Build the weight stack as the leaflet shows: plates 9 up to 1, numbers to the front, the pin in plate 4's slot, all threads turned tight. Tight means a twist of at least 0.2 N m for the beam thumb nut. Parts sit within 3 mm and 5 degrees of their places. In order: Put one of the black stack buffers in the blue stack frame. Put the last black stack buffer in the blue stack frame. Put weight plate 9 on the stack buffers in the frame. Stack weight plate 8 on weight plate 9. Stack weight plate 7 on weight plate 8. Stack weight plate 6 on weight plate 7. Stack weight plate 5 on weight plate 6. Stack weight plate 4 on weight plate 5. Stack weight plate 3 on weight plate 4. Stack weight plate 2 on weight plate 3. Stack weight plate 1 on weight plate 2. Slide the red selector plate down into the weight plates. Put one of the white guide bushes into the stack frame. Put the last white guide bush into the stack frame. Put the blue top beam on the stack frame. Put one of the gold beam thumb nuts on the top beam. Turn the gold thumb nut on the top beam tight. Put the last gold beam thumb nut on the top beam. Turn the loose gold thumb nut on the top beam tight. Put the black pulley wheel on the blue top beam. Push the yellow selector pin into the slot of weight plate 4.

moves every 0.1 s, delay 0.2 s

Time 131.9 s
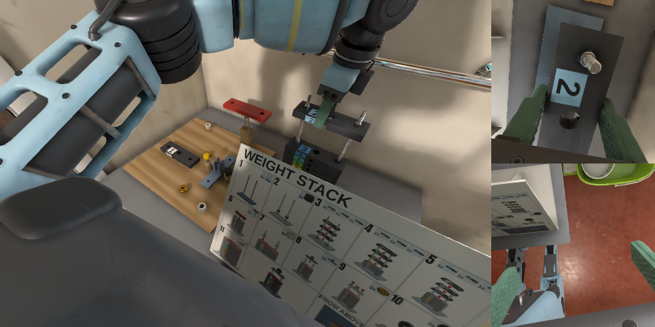C548 R584540237500600501588501453110e629521185 L546570343497600508561496579050e472520323 E527548

L500532499e500515504
L499517499e501508502
L500502499e500500500
hold
hold
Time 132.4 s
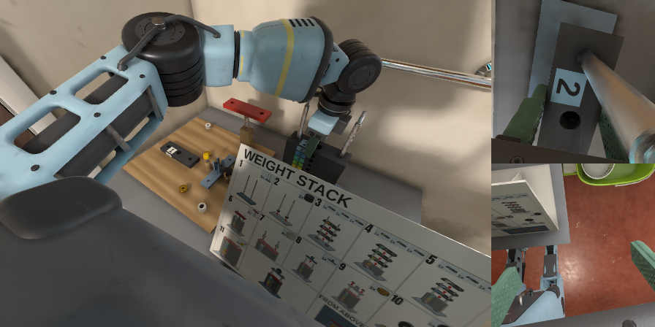C548 R584540237500600501588501453110e629521185 L546590343497600508561496579050e472528325 E527548

hold
L500504499500500500518
hold
hold
L500499501
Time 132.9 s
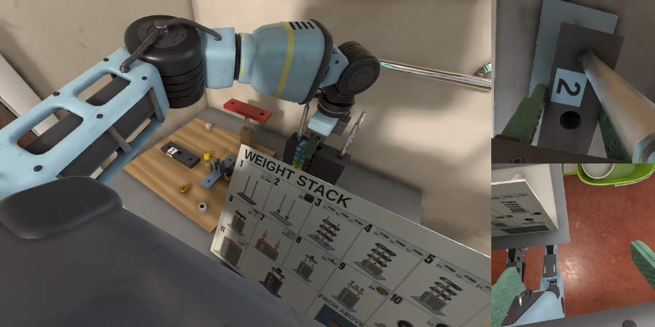C548 R584540237500600501588501453110e629521185 L546591343496600507561497579068e473528326 E527548

L499498501
L499491500
L500482500
L501468500
L501456500
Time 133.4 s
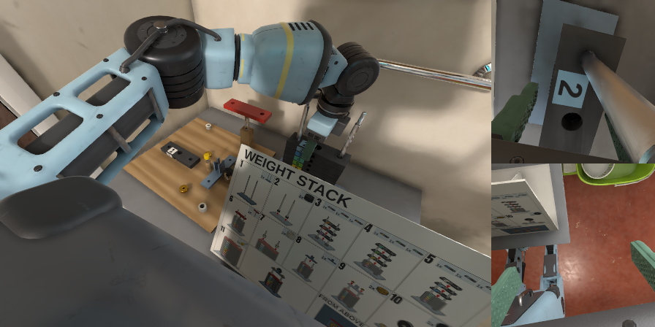C548 R584540237500600501588501453110e629521185 L545587343496600507561496579068e472526325 E527548

Re500501500 L500450499e502474491
L500450499
L500450499
L498451501
L485463504
